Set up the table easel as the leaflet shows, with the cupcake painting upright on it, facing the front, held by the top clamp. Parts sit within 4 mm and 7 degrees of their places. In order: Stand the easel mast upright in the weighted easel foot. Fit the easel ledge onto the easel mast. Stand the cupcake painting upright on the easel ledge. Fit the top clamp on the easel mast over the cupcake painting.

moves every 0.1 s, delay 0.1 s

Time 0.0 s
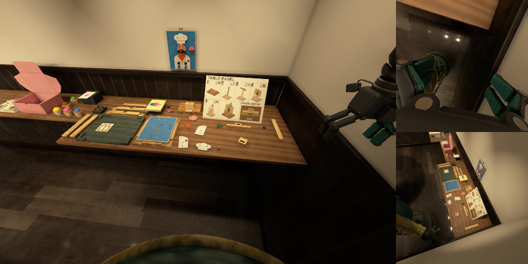C541 R610571331501600500599499486112e535451261

hold
R500498500
R500492500e500492500
R500484500e500483500
R499477500e500478499
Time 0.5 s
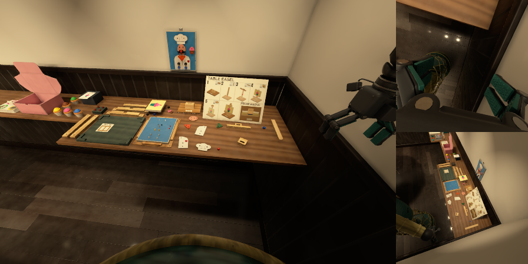C541 R610571331501600500599499486112e535452261

R499474500e499479498
R500475500e498479498
R500478499e500479500
R499480499e500479500
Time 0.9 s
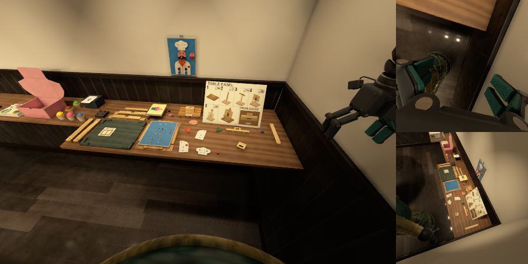C541 R610569331501600500599499486112e534452260

R499479500e500479500
R499479500e500479500
R500479500e501479500
R500482500e501480502
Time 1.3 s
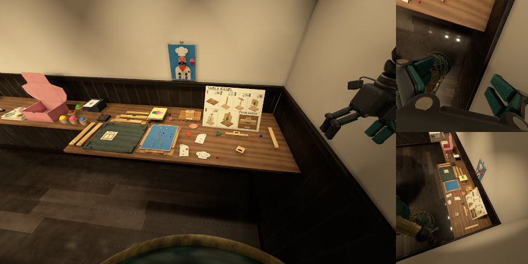C541 R610570331501600500599499486112e534452260

R500488500e502482504
hold
hold
hold
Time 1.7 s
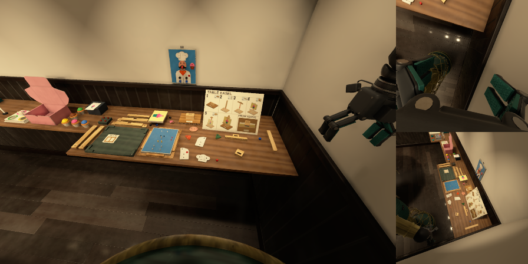C541 R610572331501600500599499486112e535450261

hold
hold
B500500502
B503500509
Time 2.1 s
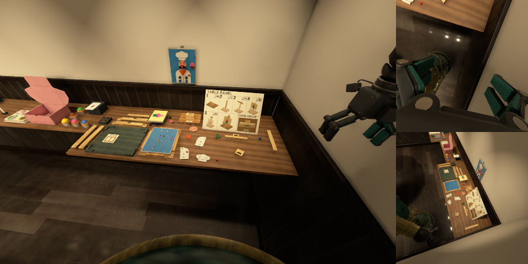C541 R610571331501600500599499486112e535451261

B507500521
R499500502 B511500535
R498501504 B514501547
B518501557
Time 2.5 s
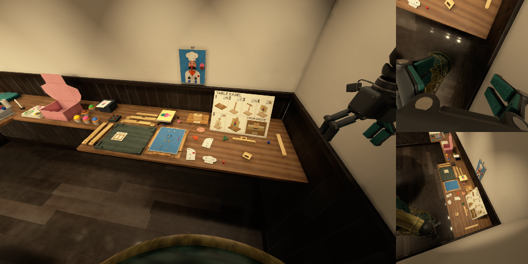C541 R610571331500600500599500486112e535451260

R498499501 B521501565
B522501571
B523502576
R498500500 B524502577
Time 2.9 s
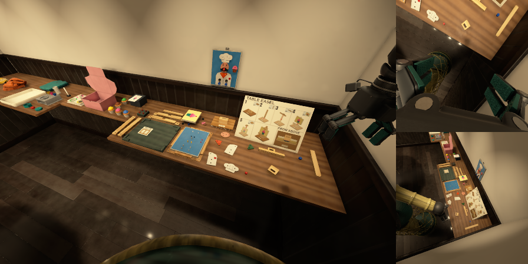C541 R610571332501600500599499486112e535451259

R498500501 B523502573
B522502569
B520501562
R500499498 B517501553
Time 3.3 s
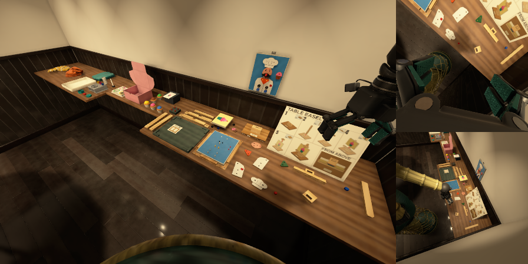C541 R610572332501600500599499486112e535451259

B514501543
B510501531
R500499498 B506500517
R501499497
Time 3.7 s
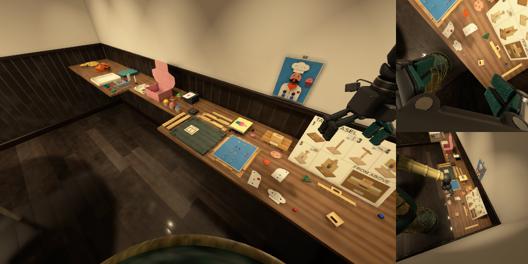C541 R610571331501600500599499486112e535451260

hold
R501500498
hold
hold
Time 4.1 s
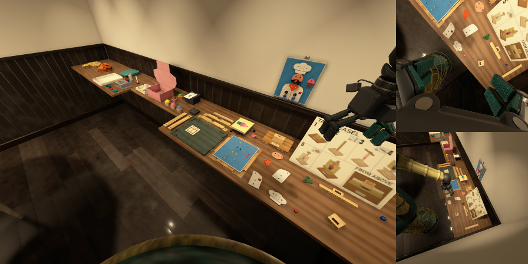C541 R610571331501600500599499486112e535451261

hold
hold
R505504497499497499500
R511510495499493497500
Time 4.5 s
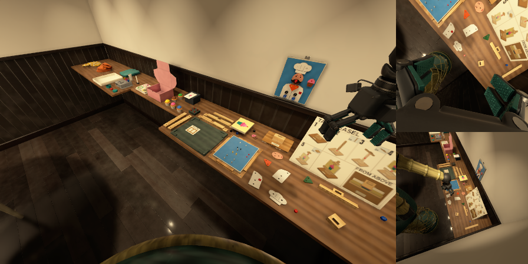C541 R611572331501600500599499486112e535451261

R519516493498488495500
R525520490497484494500
R528523488497482493500
R528524488497482493497
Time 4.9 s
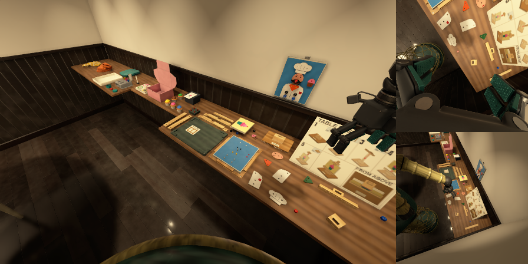C541 R620579327508600497599492506112e542450263

R528524488497482493500
R528524488497482492493
R529524488497481492500e517504514
R529523488496481492493e517505516
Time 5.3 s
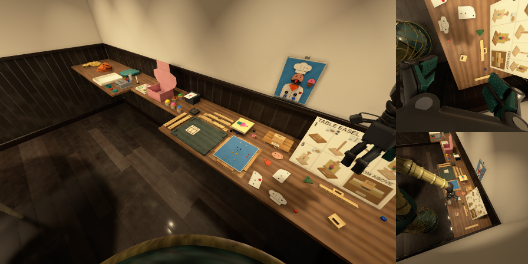C541 R632590322519598496593483533103e552451267

R528523488496482492500
R528524488497482492494
R529523488497482492500
R529523488497482492494
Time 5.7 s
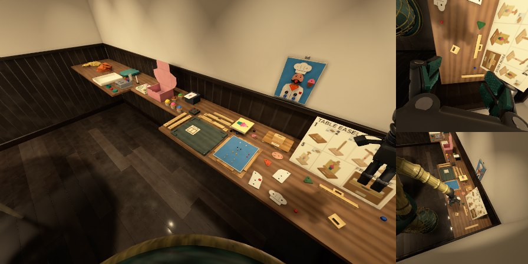C541 R644600318530595498578476558091e561453274

R528524488497482492500
R528524488497482492494
R528523488497482492500
R528523488496482493493
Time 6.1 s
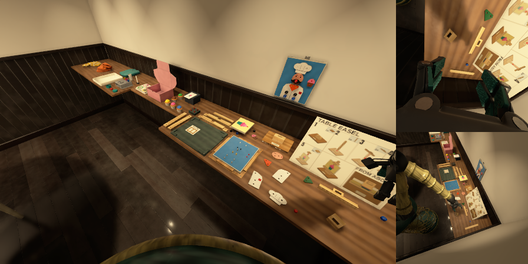C541 R657610313540591504556472578079e571457281

R529523488496481493500
R529523488497481492494
R528523489497482492500
R528524489497482492494
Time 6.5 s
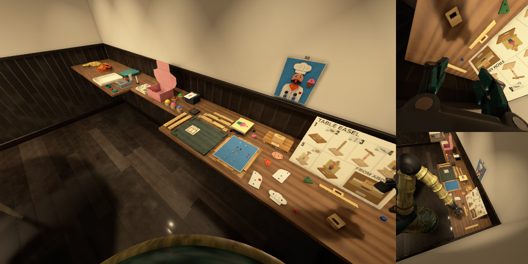C541 R669621308547587511529472591067e582464292

R528523489497482492500e525529531
R529523488497482492495e528531529
R530523487497482492500e529535530
R529524488497482492500
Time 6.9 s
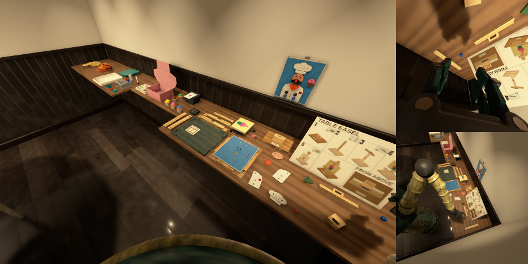C541 R681631303552583521501475597056e593476304

R528524489497481492500
R528523489497481493500
R529523487496482493500e535540516
R528523487497482492500e535541513
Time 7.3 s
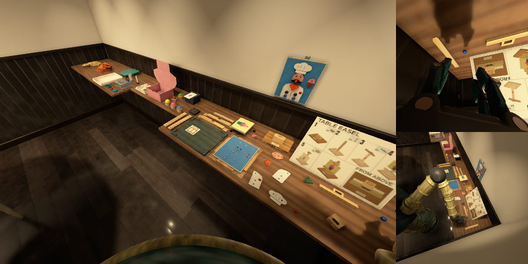C541 R694641299553579532472481594056e607492315

R528524488497482492500e536542510
R527523489497482493500
R527523488497482493500
R526522489497483493500
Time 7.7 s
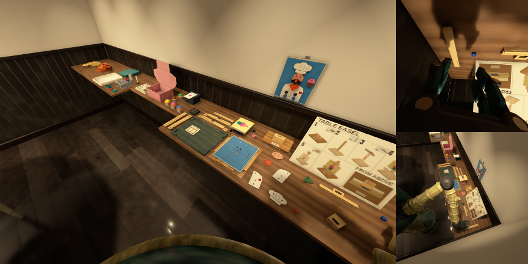C541 R706651294551575542446490583056e622510319

R523519490497485493500
R519516492498487494500e525528495
R513511494499491496500
R508506495499494498500
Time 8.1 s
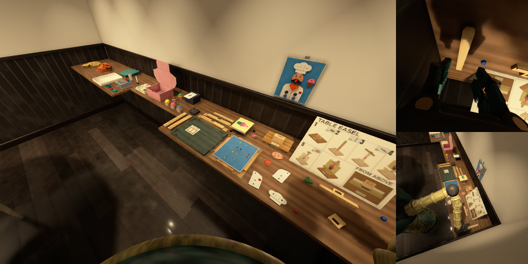C541 R716660290547572550428498570056e634525319

R503502498
hold
hold
hold
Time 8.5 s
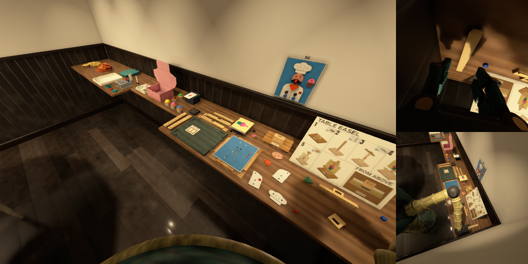C541 R717661289546572551426500567056e637528318

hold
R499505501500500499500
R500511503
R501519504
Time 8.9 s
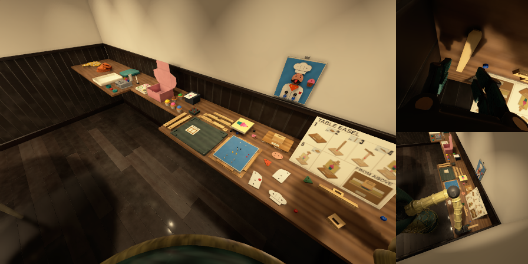C541 R717663290547572551426500567056e637529318

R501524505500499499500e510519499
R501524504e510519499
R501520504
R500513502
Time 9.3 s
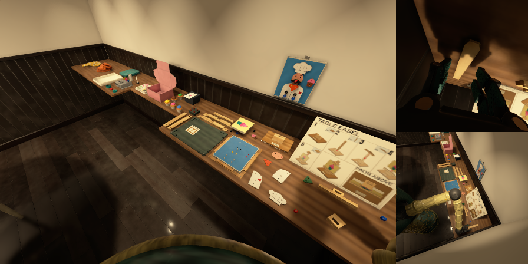C541 R718673292547572552425501566056e640536319

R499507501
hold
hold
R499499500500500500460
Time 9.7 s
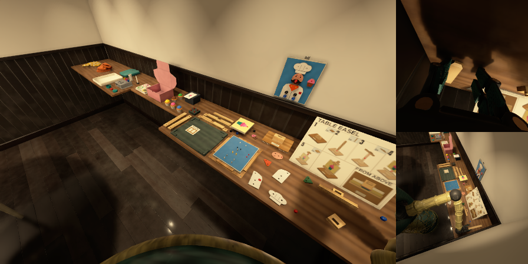C541 R718676292547572552425501567056e642540319

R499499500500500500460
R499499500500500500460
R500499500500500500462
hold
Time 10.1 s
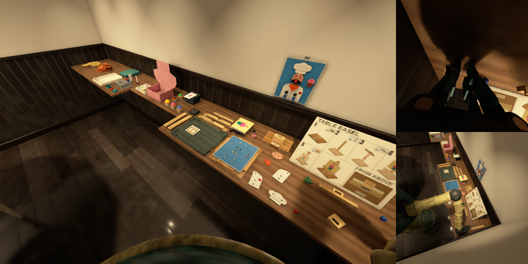C541 R718676292547572552425501567010e642540319

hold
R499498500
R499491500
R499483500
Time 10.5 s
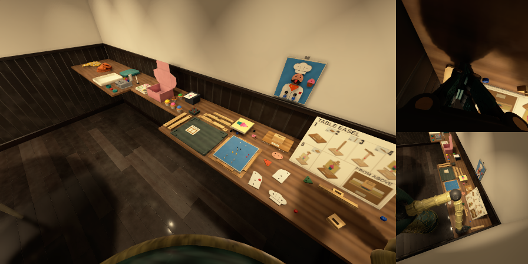C541 R718675292547572552425501567000e642540319

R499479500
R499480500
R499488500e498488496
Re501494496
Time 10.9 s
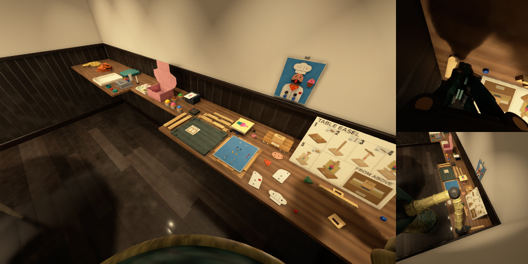C541 R718667292547572552425501567000e639534320

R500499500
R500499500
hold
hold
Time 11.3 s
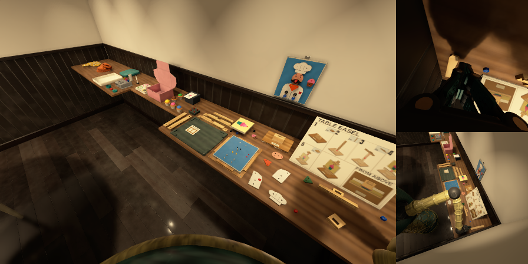C541 R718667292547572552425501567000e639533319

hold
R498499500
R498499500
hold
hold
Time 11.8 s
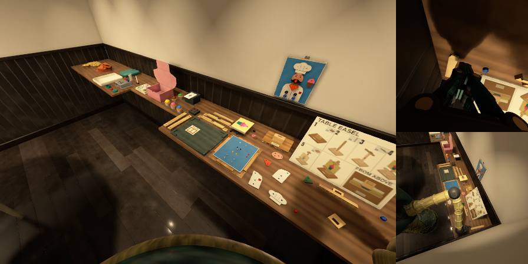C541 R718667292547572552425501567000e639532319

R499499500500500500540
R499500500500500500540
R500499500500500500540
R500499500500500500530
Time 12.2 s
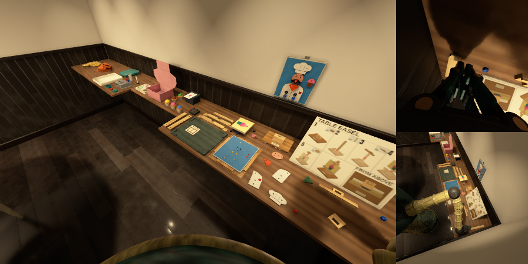C541 R718667292547572552425501567014e639532319

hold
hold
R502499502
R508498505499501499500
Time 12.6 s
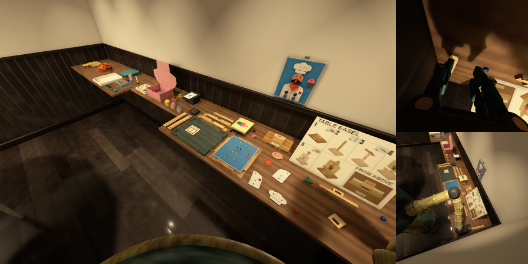C541 R718667292547572552425501567044e639532319

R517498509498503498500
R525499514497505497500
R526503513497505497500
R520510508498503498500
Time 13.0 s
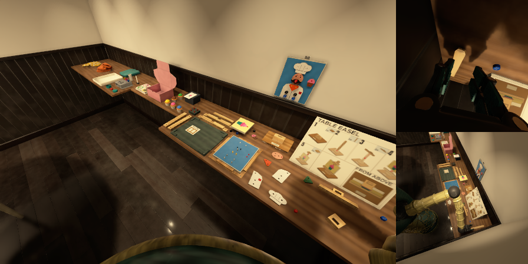C541 R726666297551572547429505570044e637534321

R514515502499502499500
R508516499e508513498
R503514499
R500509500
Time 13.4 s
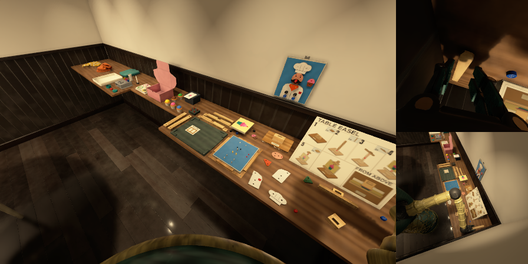C541 R732673298553572545430507571044e639540322

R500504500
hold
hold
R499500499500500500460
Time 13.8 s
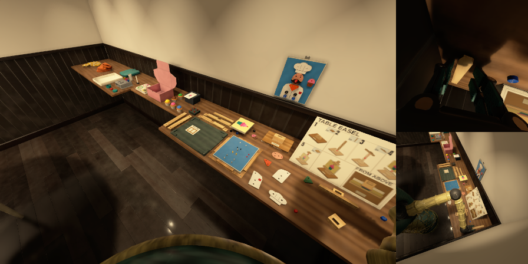C541 R732675298553572545430507571044e640542322

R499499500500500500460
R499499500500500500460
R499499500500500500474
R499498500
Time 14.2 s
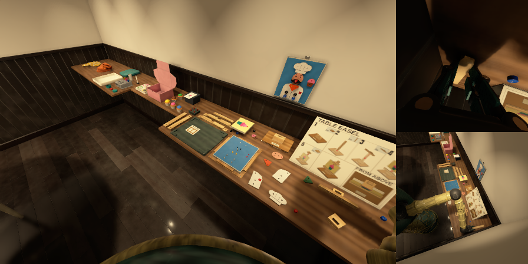C541 R732675298553572545430507571025e640542322

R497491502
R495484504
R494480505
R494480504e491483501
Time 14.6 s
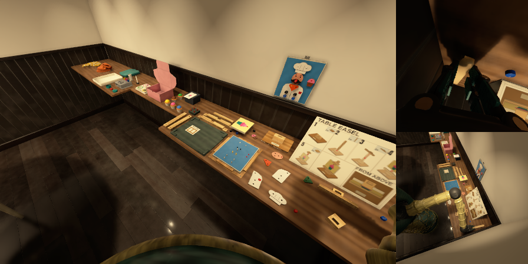C541 R731671299553572545430507571025e638540322

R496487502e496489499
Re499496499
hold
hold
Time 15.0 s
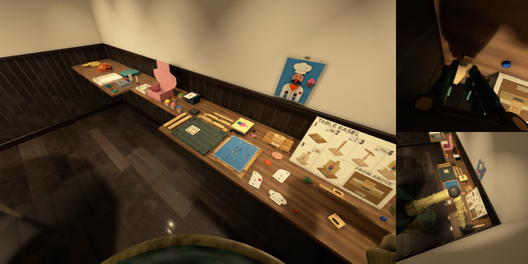C541 R730667300553572545430507571025e636535323

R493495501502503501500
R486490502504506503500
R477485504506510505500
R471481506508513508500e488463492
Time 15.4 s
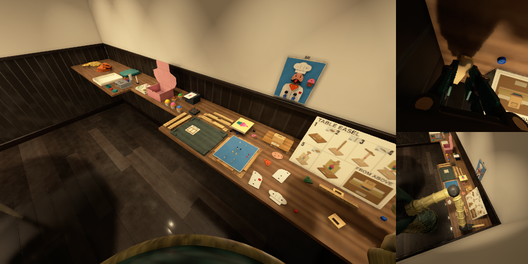C541 R726664301554572544435502576025e634532322

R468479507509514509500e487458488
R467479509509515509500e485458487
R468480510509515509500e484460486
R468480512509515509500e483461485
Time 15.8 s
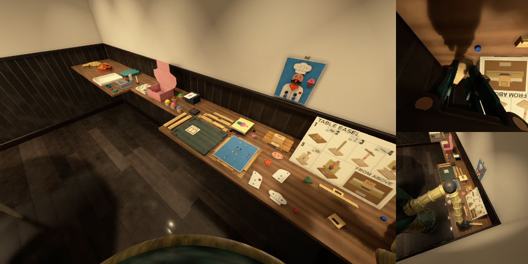C541 R713656304554573542454484587025e628516319

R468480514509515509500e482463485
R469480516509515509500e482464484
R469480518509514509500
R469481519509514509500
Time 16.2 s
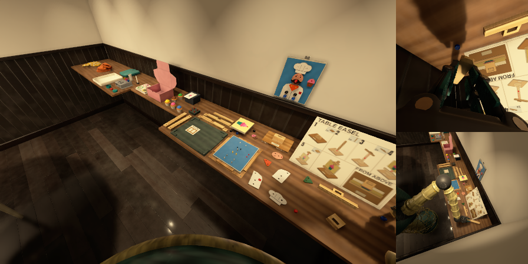C541 R699648310553575539478467592025e620499312

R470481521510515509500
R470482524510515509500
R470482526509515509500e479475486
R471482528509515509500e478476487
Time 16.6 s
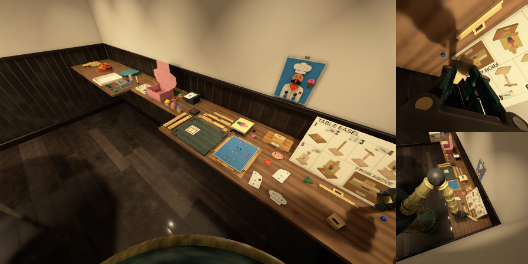C541 R687640319552576538504453588025e611487306

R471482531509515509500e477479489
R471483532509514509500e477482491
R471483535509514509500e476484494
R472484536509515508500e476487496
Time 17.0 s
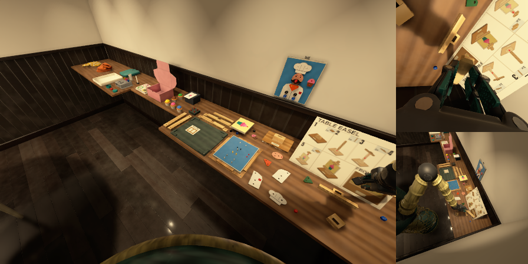C541 R674633332550578537530444577025e601477302

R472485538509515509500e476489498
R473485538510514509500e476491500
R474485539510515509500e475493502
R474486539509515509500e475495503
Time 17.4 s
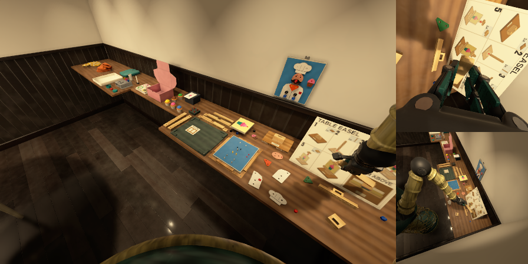C541 R662627349548580537553440560025e589473301

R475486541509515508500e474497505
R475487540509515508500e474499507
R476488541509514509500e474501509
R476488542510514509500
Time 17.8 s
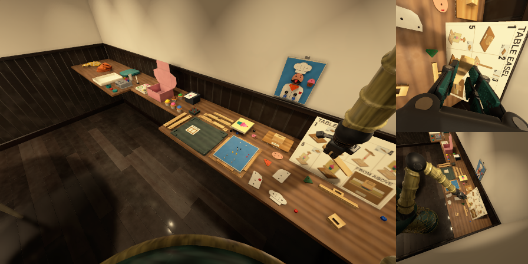C541 R651621366546581537572442537025e577471304

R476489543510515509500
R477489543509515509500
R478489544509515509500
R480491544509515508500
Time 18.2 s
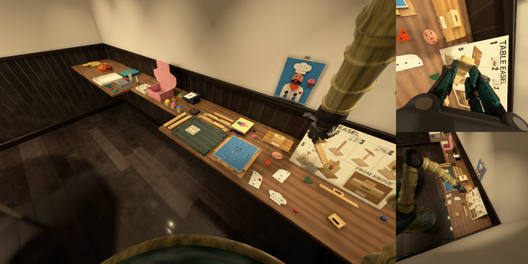C541 R641616385543582538586450511025e565474309

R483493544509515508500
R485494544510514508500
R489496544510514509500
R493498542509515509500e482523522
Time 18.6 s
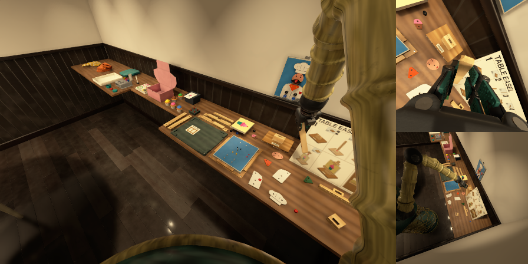C541 R634613404541582540591461485025e552481317

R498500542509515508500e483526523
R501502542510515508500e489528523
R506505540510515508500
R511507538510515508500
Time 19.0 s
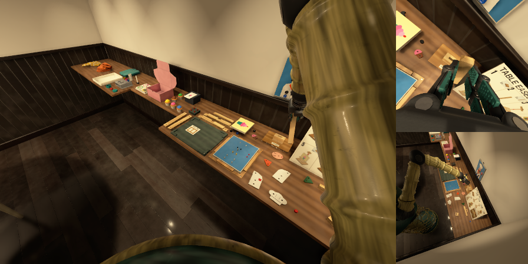C541 R633614422539582541589477460025e546492327

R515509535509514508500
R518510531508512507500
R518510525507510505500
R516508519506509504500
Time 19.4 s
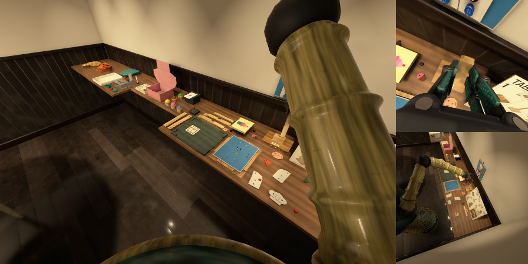C541 R639618437538582543581493441025e547505337

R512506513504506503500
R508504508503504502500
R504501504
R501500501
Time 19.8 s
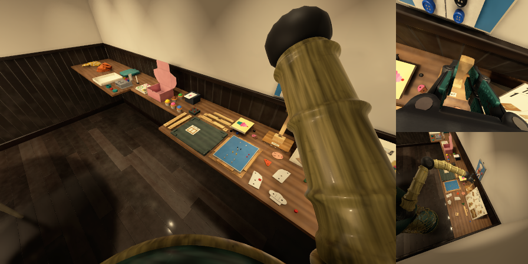C541 R644621443538581544575500434025e551512341

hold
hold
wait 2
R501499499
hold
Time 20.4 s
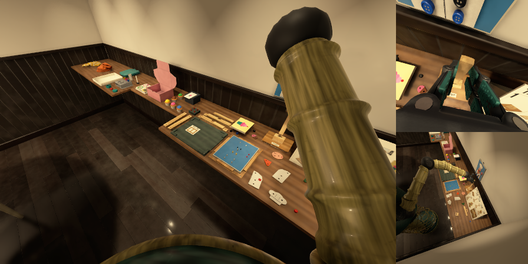C541 R644621443539581545576500434025e551512341

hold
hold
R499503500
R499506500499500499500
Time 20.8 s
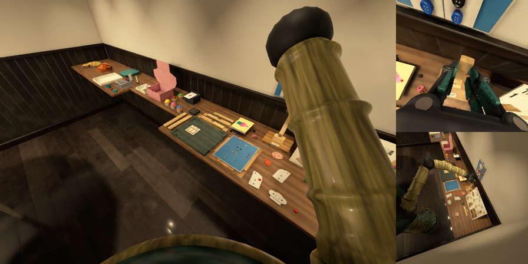C541 R644621443539581545576500434025e551512341

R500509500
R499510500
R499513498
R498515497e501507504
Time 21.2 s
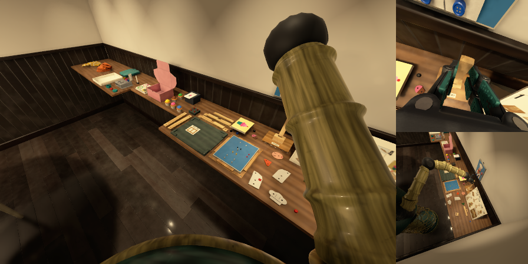C541 R644625443539581544576499434025e551514342

R497516497
R497521497
R499520499
R500508500
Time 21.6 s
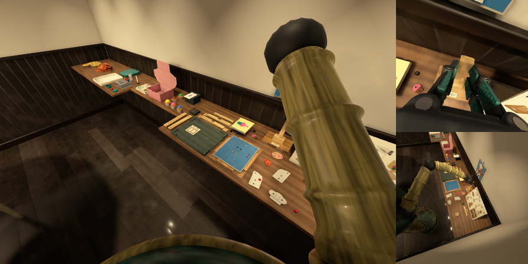C541 R643632442539581544575499434025e553516344

hold
hold
hold
hold
